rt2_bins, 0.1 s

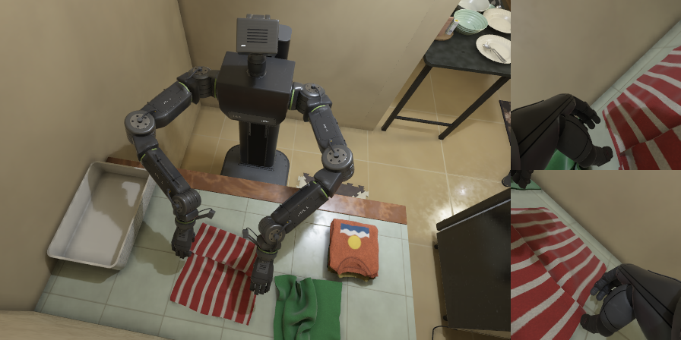R 653 -114 919, 0 0 -100, 100 -3 0, 30, tips 13 18 104, 18 60 105, 3 61 105, -10 61 102, -23 63 92. L 721 129 929, 22 -2 -98, -97 4 -22, 37, tips 13 -15 104, 17 -64 105, 3 -64 105, -11 -64 102, -23 -66 92. Base. Camera 826 125 1909, -46 -7 -89, -19 98 2

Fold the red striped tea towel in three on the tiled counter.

0 129 127 126 127 126 121 160 128 128 128 128 128 128 128 128 128 128 128 128 128 128 128 127 126 125 127 132 127 169 128 124 127 128 128 128 128 128 128 128 128 128 128 128 128 128 128 128
